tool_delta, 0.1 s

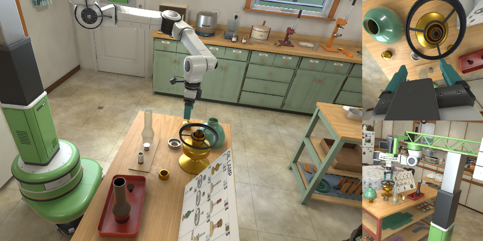R 87 575 925, 0 100 -1, -19 -1 -98, 86. Base. Camera 840, 5 56 83, 100 -9 0

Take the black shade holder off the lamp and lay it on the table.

R538531509500500490500 B500500500
